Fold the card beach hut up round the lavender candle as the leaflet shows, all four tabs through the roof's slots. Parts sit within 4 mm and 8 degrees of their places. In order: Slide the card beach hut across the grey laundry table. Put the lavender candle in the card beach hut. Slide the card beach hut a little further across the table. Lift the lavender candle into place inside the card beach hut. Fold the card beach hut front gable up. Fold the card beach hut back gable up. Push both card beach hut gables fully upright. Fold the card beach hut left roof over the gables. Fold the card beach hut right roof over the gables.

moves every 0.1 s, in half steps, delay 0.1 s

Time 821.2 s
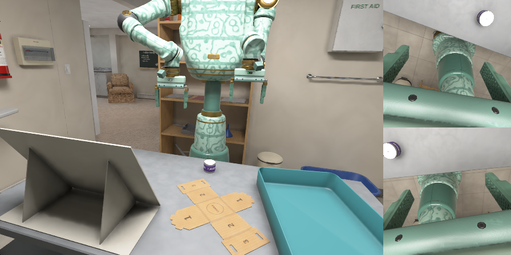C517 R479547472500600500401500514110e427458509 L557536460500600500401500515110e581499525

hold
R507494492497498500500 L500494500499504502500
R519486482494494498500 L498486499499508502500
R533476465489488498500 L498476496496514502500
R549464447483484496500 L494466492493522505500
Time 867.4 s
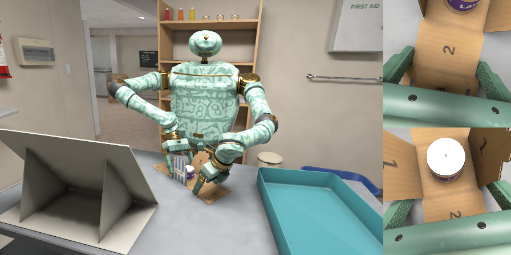C517 R495607442534580450428488432110e417531494 L515609417470590532573500568097e579558455

R505514476501498477500
R504512480500500484500
R501500498498500499500 L501500498
hold
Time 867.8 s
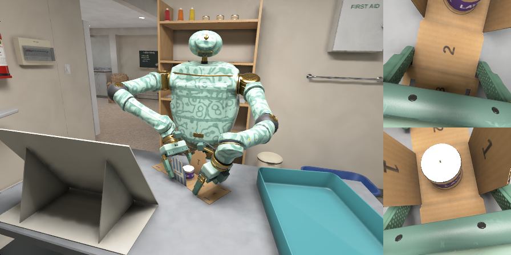C517 R495608440542577452428496431110e414535496 L515609417470590532573500568097e579558455

L500500500
hold
hold
R503498497500502500500
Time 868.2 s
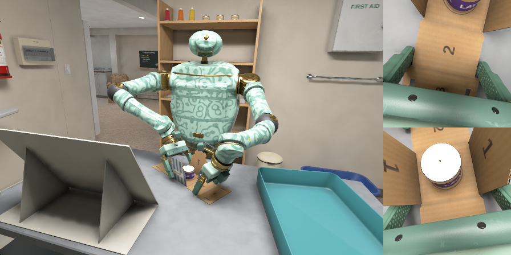C517 R495608440542577452428496431110e414535497 L516609417470590532573500568097e579558455

R504496495500502497500
R507498492499502492500
R508504491499504492500
R505506494500502494500
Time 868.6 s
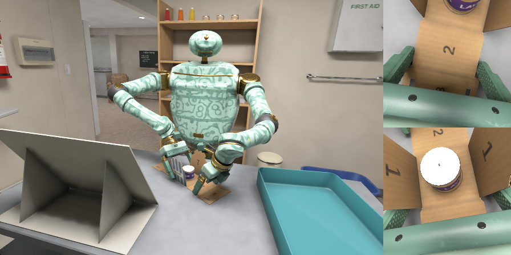C517 R496608438544575451427499432110e414536497 L516609417470590532573500568097e579558455

R503508500
R500506500
hold
hold
R500506500502500501490
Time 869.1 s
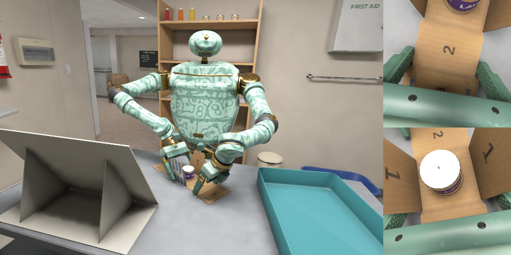C517 R497609438546574451426500432110e414538497 L516609417470590532573500568097e579558455

R500506500502500501490
R502506501500500500490
hold
hold
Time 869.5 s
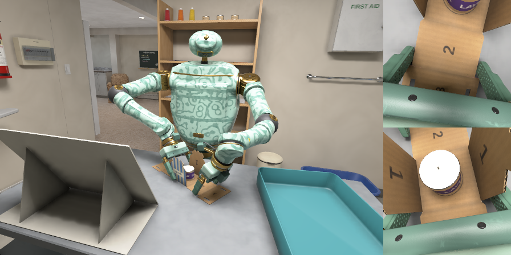C517 R497609438546574451426500432092e414538497 L515609417470590532573500568097e579558455

hold
L500498500
L500494500498500499500
L499488502497502497500
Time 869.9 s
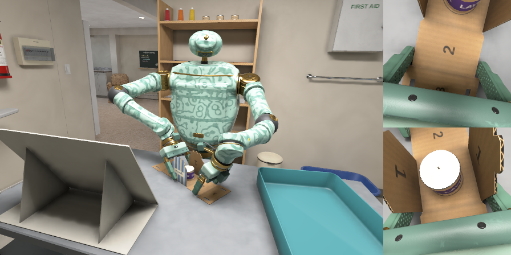C517 R497609438546574450426500432092e414538497 L515609417470590532573500568097e579558455

L497482503497502497500
L496478505497500497500
L493474508497500497500
L491474511495502496500
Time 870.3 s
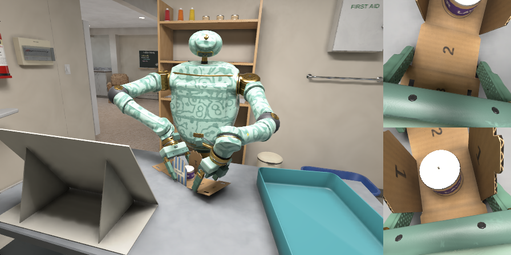C517 R497609438546574450426500433092e414538497 L515605418473592529573500568097e580556454

L490474512495502496500
L488478514497500497500
L488482514497500497500
L490488512497500497500
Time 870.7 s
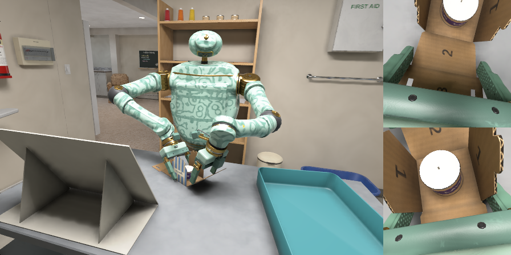C517 R497609438546574450426500433092e414538497 L513599420476593526573500568097e580554453

L492492509
hold
hold
L499500502
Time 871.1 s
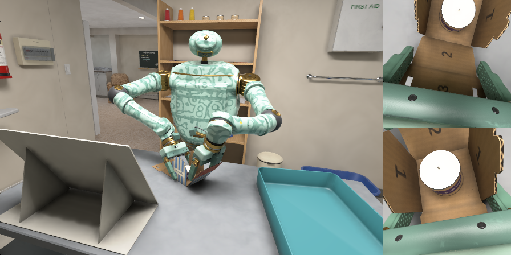C517 R497609438546574450426500433092e414538497 L511598421477594525573500568097e580553453

hold
hold
hold
L499500502500500500507
hold
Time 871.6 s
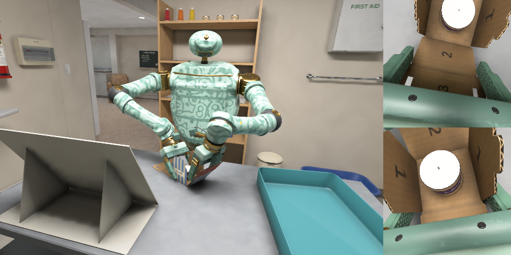C517 R497609438546574450426500433092e414538497 L511598421477594525573500568100e580553453

hold
hold
L508500494
L519498482
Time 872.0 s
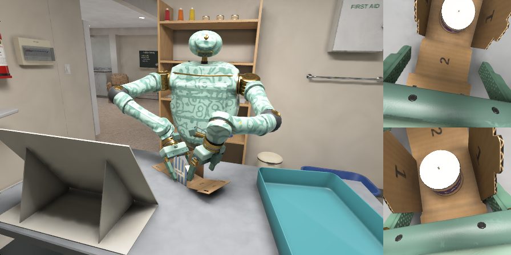C517 R497609438546574450426500433092e414538497 L511598421477594525573500568104e580553453

L536496462
L551494444
L559494435
L560496433
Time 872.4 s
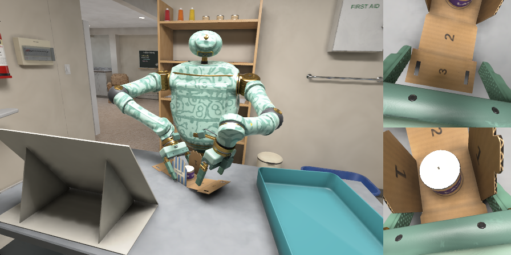C517 R497609438546574450426500433092e414538497 L520597412477594525573500568104e581551452

L553504445
L536512462
L520524477
L501532496
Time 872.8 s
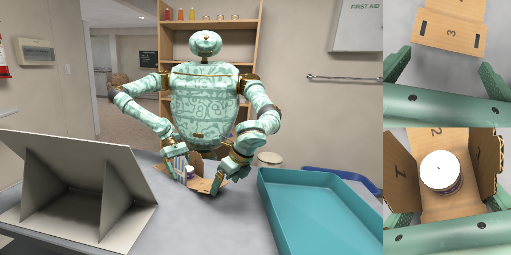C517 R497609438546574450426500433092e414538497 L530599401476594526574500568104e578547451

L491526511
L484506518500500500500
L480480523503500503500
L474458527508500507500
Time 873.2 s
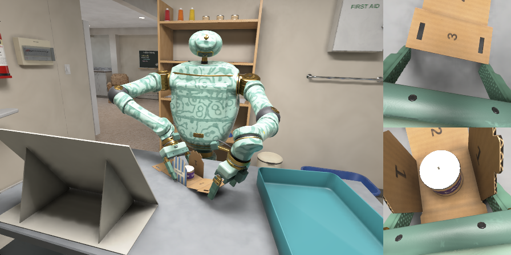C517 R497609438546574450426500433092e414538497 L528602404476594526574500568104e578550451

L467446535511500509500
L463444540512500510500
L462450544514500512500
L455458549515500513500
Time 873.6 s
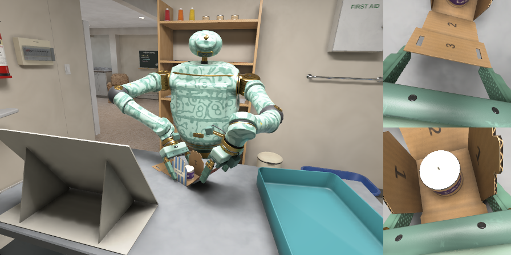C517 R497609438546574450426500433092e414538497 L521591411470590532573500568104e580548451

L454468550514502512500
L457478547512502510500
L461488543509500508500
L467496538506500505500
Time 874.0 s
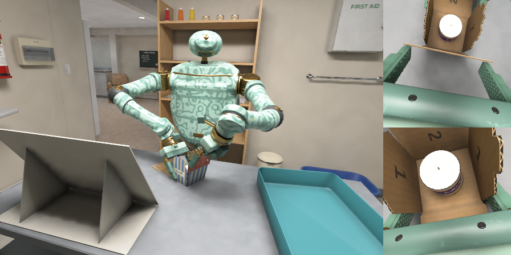C517 R497609438546574450426500432092e414538497 L511584422463584540574500567104e581549451

L474500530505500504500
L480504523
L484508518
L488510514
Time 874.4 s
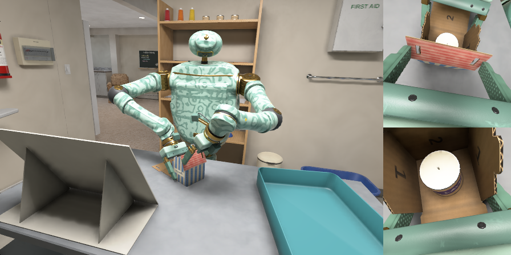C517 R497609438546574450426500432092e414538497 L505585428461582542574500568104e580551452

L491508511
L493508508
L495508506
L495508506
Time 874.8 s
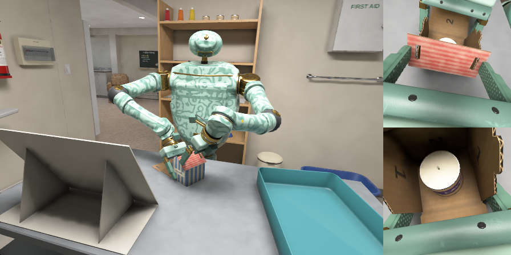C517 R497609438546574450426500432092e414538497 L503587430461582542574500568104e580553452

L495508506
L496508505
hold
hold
R502506501502500501517
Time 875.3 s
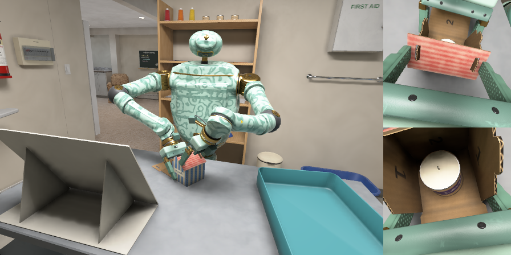C517 R497609438546574450426500432092e414538497 L503587431461582542573500568104e580553453

hold
hold
R497506497
R494504500
R490502505503500503500
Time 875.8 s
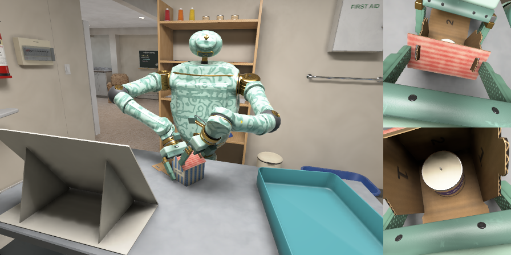C517 R497609438546574451426500432109e414538497 L503587431461582542573500568104e579554453

R479498519508500509500
R464494535514500515500
R457494547518500516500
R451498553521500518500
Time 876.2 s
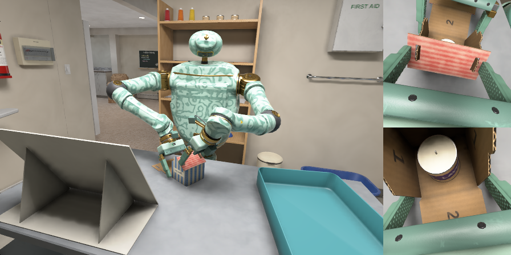C517 R491608443540581456426500432109e413533497 L503587431461582543574500568104e580554453

R455502549520500517500
R467506535515500513500
R480510520511500509500
R492508509
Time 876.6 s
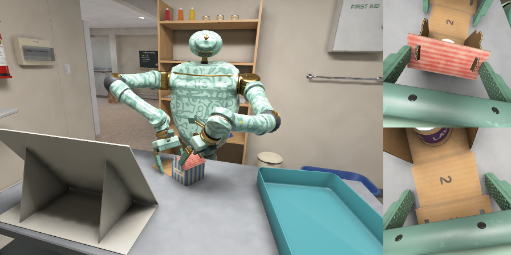C517 R483609452531589467426500433109e410525499 L503587431461582543574500568104e580554453

hold
hold
R499504502500498503487
hold
hold
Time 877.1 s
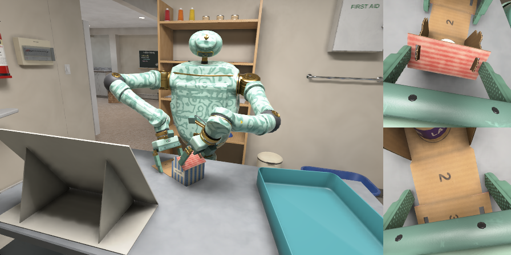C517 R483609453530590468426500432107e410524499 L503587431461582543574500568104e580554453

R497506500500500500497
R497502500
R498494499502500504500
R501486498
